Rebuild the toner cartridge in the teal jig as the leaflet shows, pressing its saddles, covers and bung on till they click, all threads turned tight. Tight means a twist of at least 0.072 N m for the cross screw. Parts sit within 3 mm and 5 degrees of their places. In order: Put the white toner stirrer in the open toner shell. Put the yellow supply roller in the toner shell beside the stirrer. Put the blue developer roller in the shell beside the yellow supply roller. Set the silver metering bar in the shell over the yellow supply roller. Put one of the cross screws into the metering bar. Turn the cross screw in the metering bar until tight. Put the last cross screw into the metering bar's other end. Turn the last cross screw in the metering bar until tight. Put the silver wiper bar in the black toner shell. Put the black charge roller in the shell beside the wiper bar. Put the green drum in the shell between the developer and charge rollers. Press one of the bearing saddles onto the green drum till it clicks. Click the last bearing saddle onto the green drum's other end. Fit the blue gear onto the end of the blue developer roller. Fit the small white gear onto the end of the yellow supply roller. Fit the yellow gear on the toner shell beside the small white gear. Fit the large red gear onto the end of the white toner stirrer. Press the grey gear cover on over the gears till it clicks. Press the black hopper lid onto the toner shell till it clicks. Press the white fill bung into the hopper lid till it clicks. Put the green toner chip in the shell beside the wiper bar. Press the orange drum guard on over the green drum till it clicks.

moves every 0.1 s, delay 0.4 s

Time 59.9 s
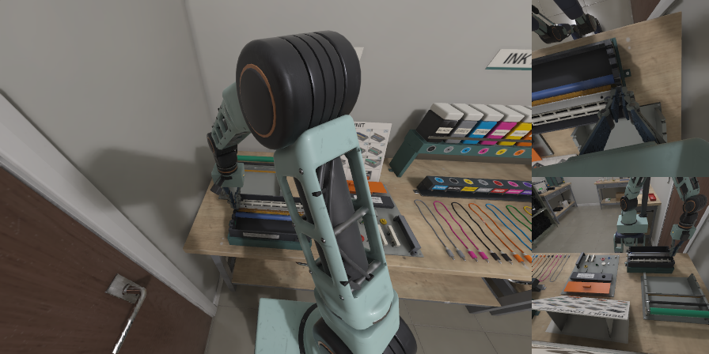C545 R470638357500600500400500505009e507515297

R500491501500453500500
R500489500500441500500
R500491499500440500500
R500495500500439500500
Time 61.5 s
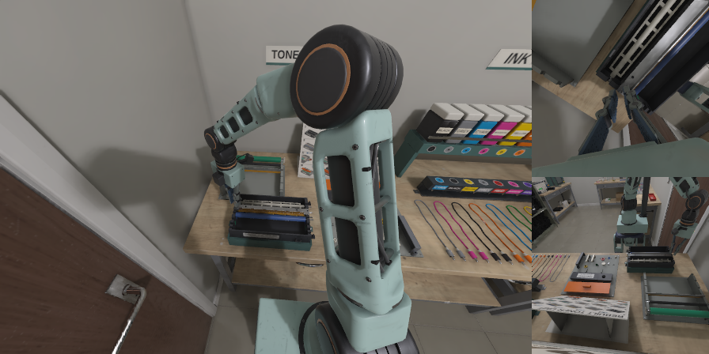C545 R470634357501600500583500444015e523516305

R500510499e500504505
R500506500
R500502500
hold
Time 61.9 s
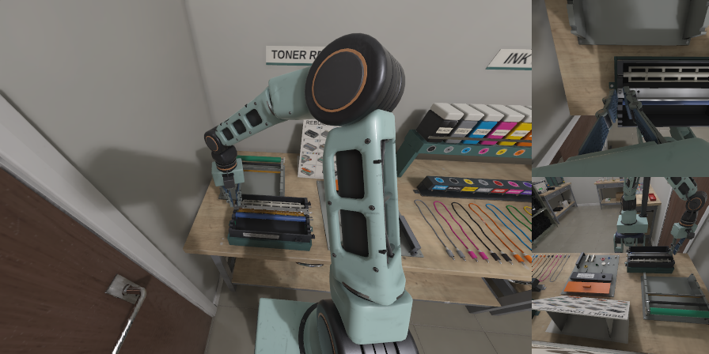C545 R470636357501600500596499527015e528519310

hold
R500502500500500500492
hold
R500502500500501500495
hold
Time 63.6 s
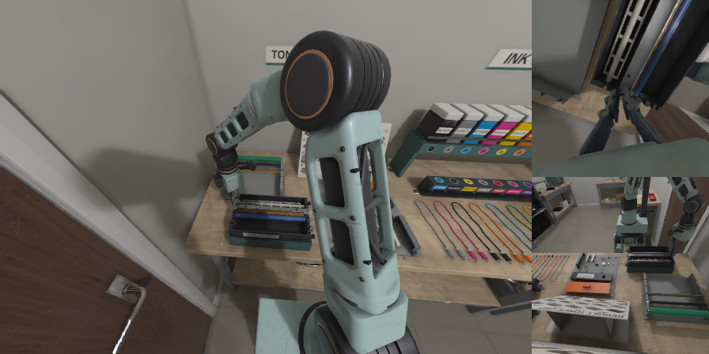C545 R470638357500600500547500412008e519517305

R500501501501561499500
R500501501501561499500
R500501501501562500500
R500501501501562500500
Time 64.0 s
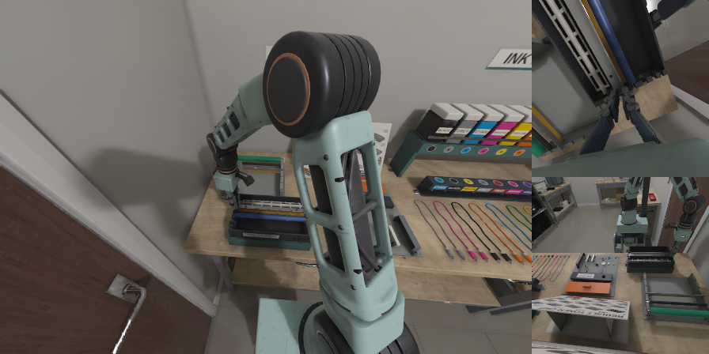C545 R470638357500600500461500408008e514516302

R500501501501548500500
R500501501501525500500
R500501501500507500507
R500501501500501500500
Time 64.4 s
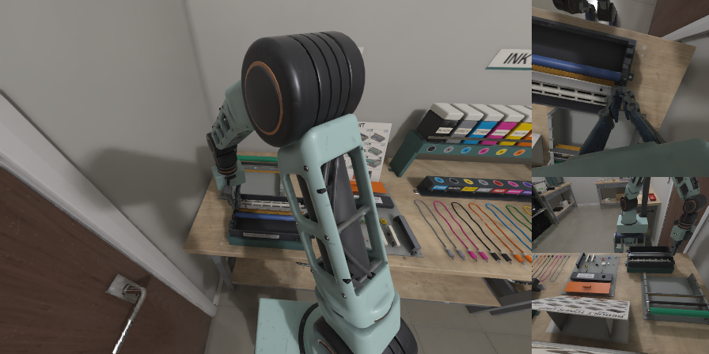C545 R470638357500600500404500472008e508515298

hold
hold
R501498501500487500500
R501493501500463500500
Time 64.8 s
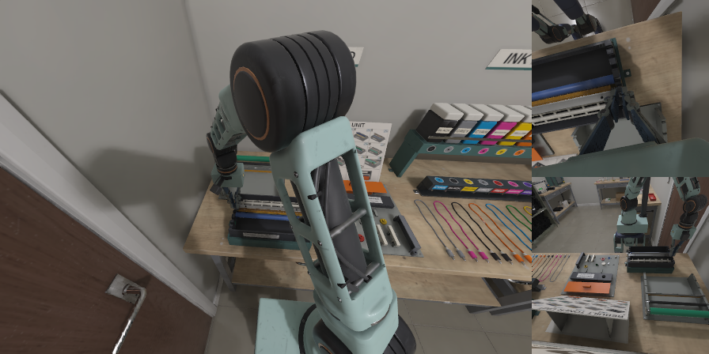C545 R470638357500600500400500504010e506515296

R500490501500447500500
R500489500500441500500e511497502
R500493500499440500500
R499497500499440500500
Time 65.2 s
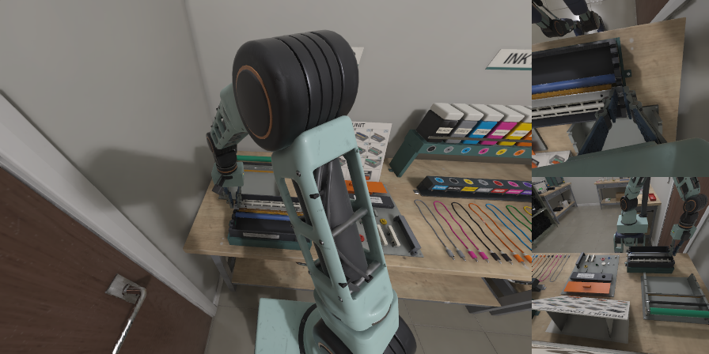C545 R470637357501600500401501490016e506515296

R500500500499441500500
R500500500499441500500
R500500500500439500500
R500500500500440500500
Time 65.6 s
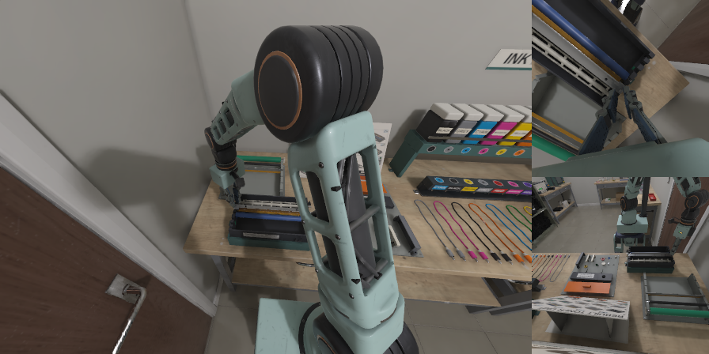C545 R470634357501600500445501416016e512514298

R500501500499441500500
R500501500499441500500
R500500500499440500500
R500500499500440500500
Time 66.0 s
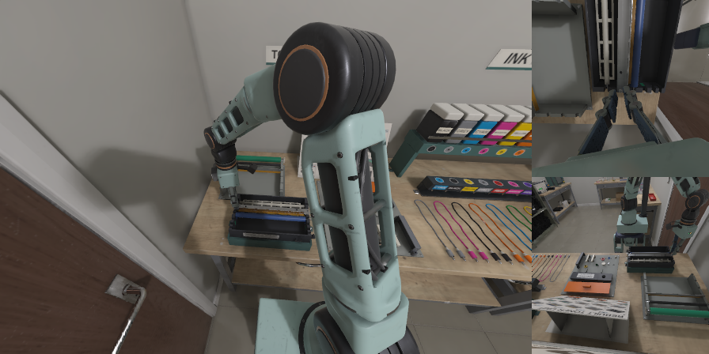C545 R470634357501600501531501405016e517515301

R500502500500439501500
R500507500499441500500e510507511
R500510500499455500500
R499511500500477500500
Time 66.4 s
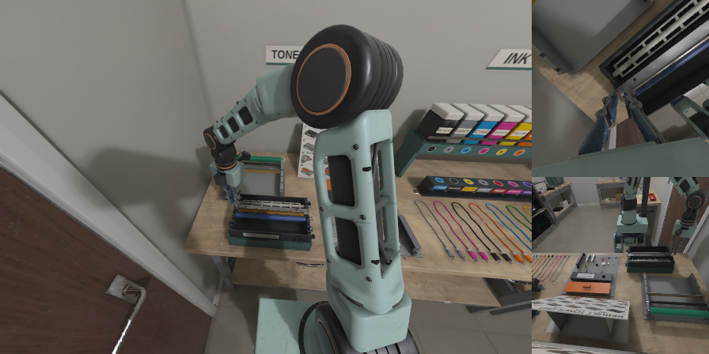C545 R470634357501600500593499464016e522516305

R500507500
R500504499500500500500
hold
hold
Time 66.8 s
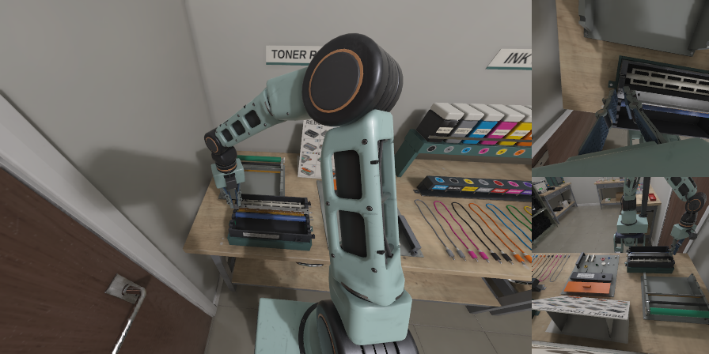C545 R470637357501600500593499537016e527518310

R501502500500500500492
hold
R500502500500501500495
R500501500
R500501500500514500500
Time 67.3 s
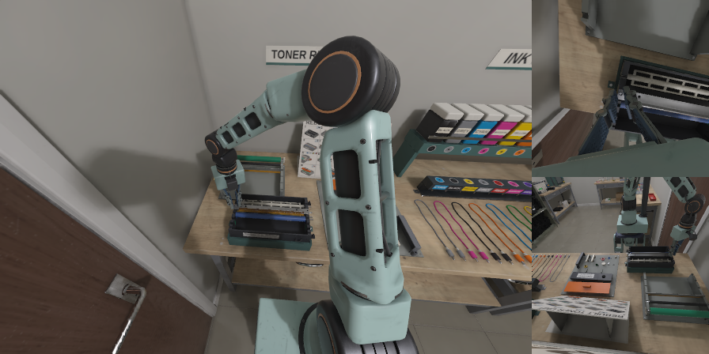C545 R470638357500600501592499538015e526519311

R500501500500537500500
R500501500500554500500
R500501500500559500500
R500501500501562500500
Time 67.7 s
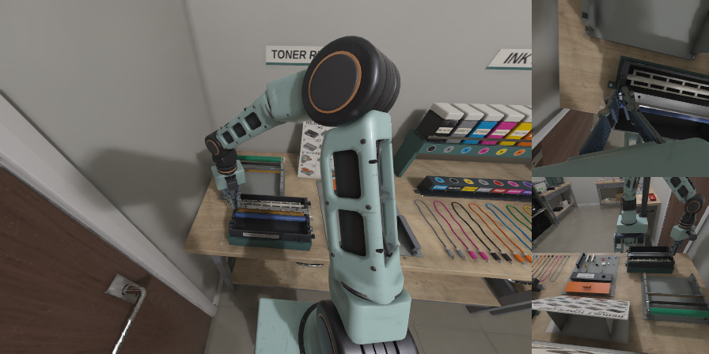C545 R470638357500600501593499536008e526519310

R500501500501562500500
R500501500500561500500
R500501500500561500500
R500501500500560499500
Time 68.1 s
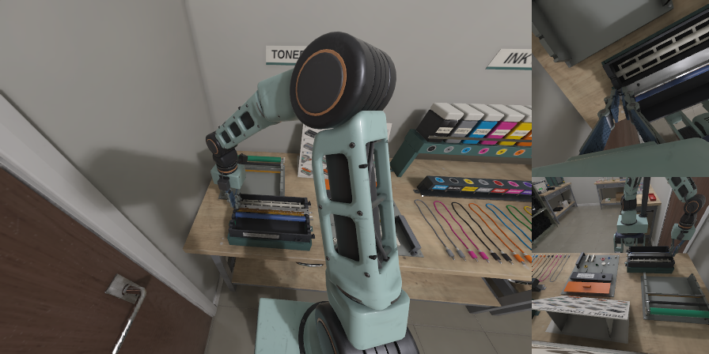C545 R470638357500600500592500461008e522518307

R500501501501560499500
R500501501501560500500
R500501501501559500500
R500501501501560500500
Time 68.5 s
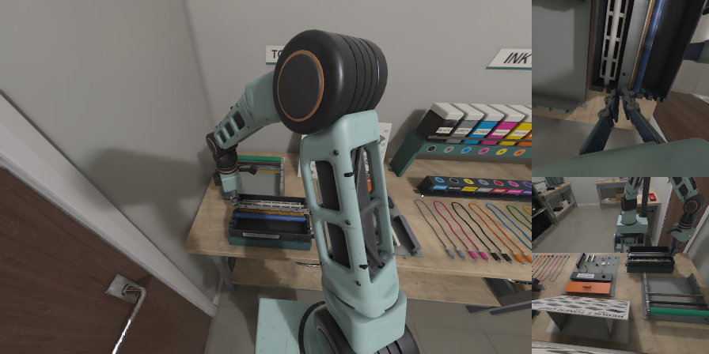C545 R470638357500600500526500403008e517516303

R500501501501561500500
R500501501501561500500e484500490
R500501501501559500500
R500501501501546500500
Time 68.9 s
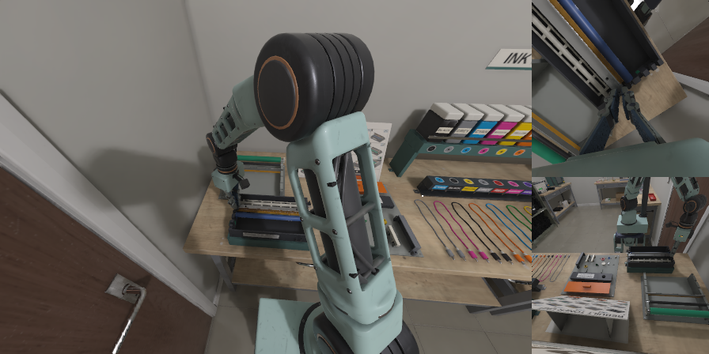C545 R470638357500600500442500419008e511515300

R500501501500522500500
R500500501500506500507
hold
hold
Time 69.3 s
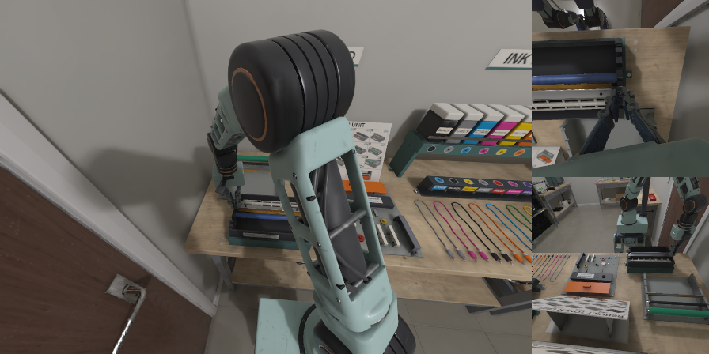C545 R470638357500600500400500494008e505515296

hold
R500498500500486500500
R500493500500462500500
R500490500500446500500
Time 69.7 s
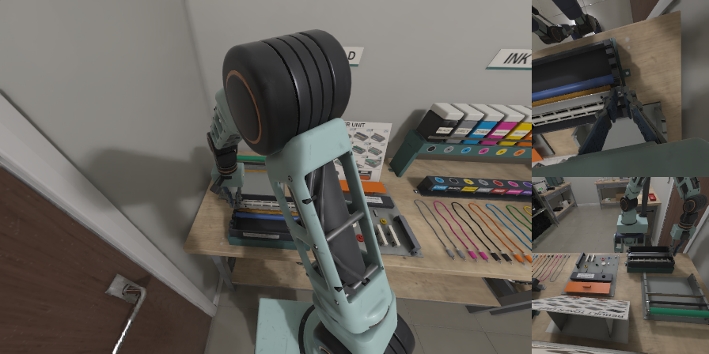C545 R470638357500600500400500505015e504515295

R500490500499442500500
R500493500499440500500
R500497501500440500500
R500499500500440500500
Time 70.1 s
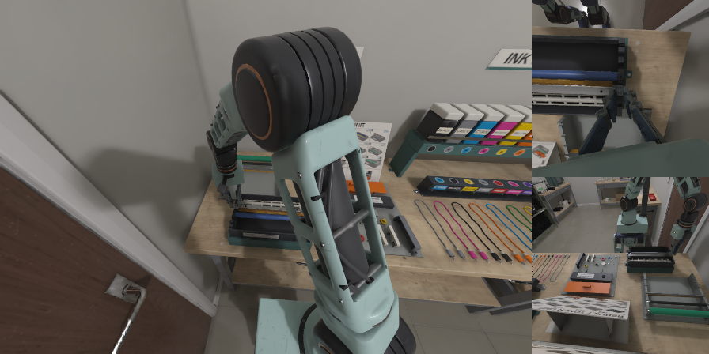C545 R470636357500600501405500469016e506515295

R500500500499441500500
R500501500499440500500
R500501500500440500500
R500500499500440500500e509501506
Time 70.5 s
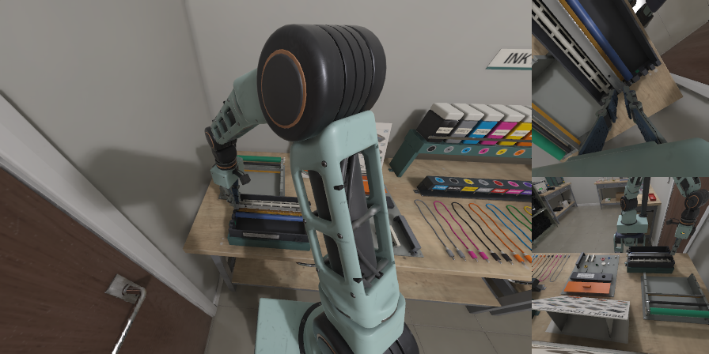C545 R470634357500600501464501407016e512514298

R500500499499441500500
R500500500499441500500
R500500501500441500500
R500502500500441500500
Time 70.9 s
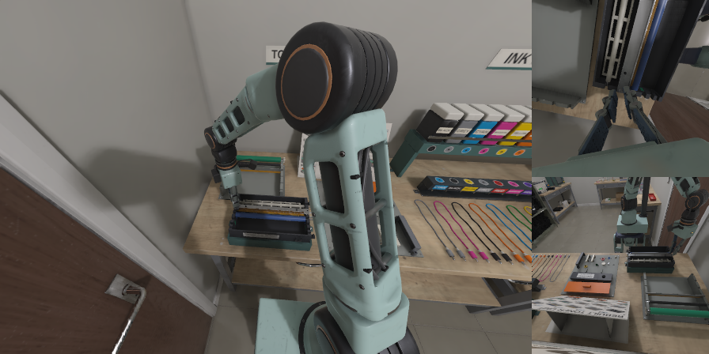C545 R470634357500600501551500414016e517515301

R500507499499440500500
R500510500499453500500
R500510501500478500500
R500508500
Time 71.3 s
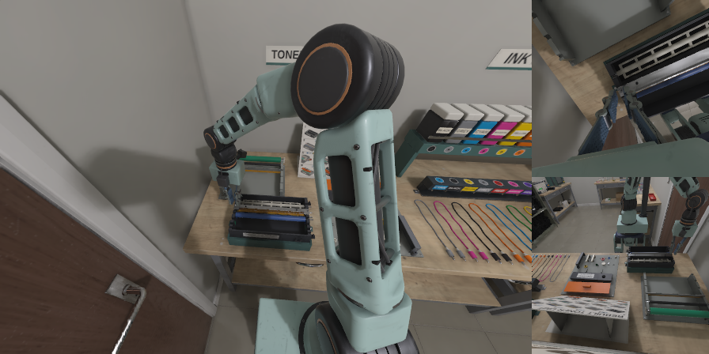C545 R470634357501600501599499485016e522516305

hold
R500501500500500501500
hold
hold
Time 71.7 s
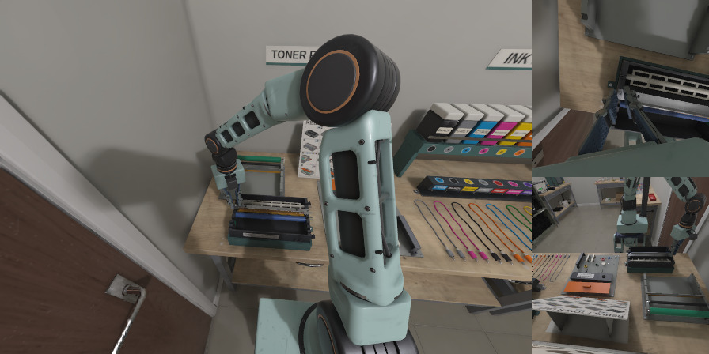C545 R470638357501600501592499538016e526519310

R500501500500500500492
hold
hold
hold
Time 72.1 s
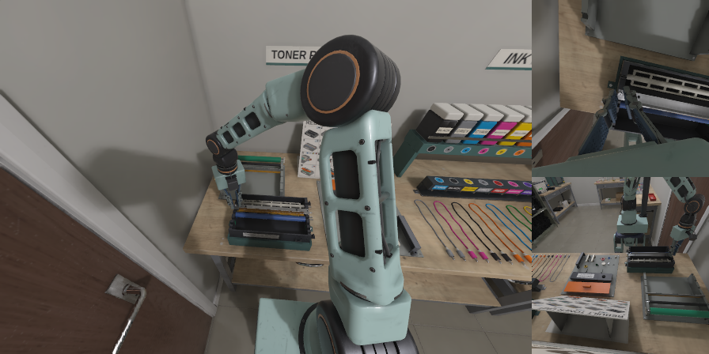C545 R470638357500600501592500538016e526519310

R500500500500514500500
R500500500500538500500
R500501500500554499500
R500501500500559499500
